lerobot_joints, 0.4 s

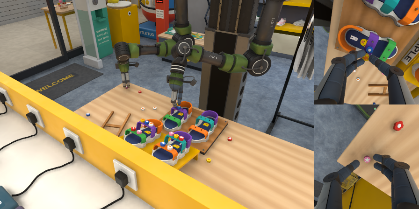R joints 31 -13 110 -40 -103 -86, 289 -425 30, 0 1 -100, 68 74 1, 32, tips 0 -25 145, 12 24 147, -12 24 147. L joints -50 -4 113 -36 -91 -119, 374 -25 97, 0 0 -100, 95 31 0, 8, tips 0 13 145, 12 -11 147, -12 -12 147. Torso joints 730. Base. Camera 1102 439 691, -64 -51 -57, -60 80 -3
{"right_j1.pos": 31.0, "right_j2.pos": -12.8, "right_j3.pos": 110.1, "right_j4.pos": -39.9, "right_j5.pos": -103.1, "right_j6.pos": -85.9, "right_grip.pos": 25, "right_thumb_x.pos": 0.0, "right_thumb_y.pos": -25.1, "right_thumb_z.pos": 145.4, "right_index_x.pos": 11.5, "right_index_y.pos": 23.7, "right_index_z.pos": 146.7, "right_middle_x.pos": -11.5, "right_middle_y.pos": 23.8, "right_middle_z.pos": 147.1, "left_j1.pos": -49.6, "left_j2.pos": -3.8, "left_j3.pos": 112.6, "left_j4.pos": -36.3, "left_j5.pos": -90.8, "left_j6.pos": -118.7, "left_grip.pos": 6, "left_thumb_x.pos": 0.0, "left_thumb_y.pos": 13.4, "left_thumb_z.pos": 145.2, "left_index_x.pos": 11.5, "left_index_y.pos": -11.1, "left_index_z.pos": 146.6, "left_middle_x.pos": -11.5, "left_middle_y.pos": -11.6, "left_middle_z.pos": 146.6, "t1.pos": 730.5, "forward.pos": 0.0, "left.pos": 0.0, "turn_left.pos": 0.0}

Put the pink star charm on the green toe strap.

{"right_j1.pos": 30.8, "right_j2.pos": -13.1, "right_j3.pos": 108.2, "right_j4.pos": -39.9, "right_j5.pos": -100.9, "right_j6.pos": -84.5, "right_grip.pos": 16, "right_thumb_x.pos": 0.0, "right_thumb_y.pos": -18.7, "right_thumb_z.pos": 145.3, "right_index_x.pos": 11.5, "right_index_y.pos": 17.3, "right_index_z.pos": 146.7, "right_middle_x.pos": -11.5, "right_middle_y.pos": 16.0, "right_middle_z.pos": 146.1, "left_j1.pos": -49.5, "left_j2.pos": -4.6, "left_j3.pos": 112.3, "left_j4.pos": -36.1, "left_j5.pos": -88.5, "left_j6.pos": -118.3, "left_grip.pos": 0, "left_thumb_x.pos": 0.0, "left_thumb_y.pos": 4.6, "left_thumb_z.pos": 141.9, "left_index_x.pos": 11.5, "left_index_y.pos": -5.2, "left_index_z.pos": 144.5, "left_middle_x.pos": -11.5, "left_middle_y.pos": -5.6, "left_middle_z.pos": 144.4, "t1.pos": 730.5, "forward.pos": -0.1, "left.pos": -0.2, "turn_left.pos": 0.0}
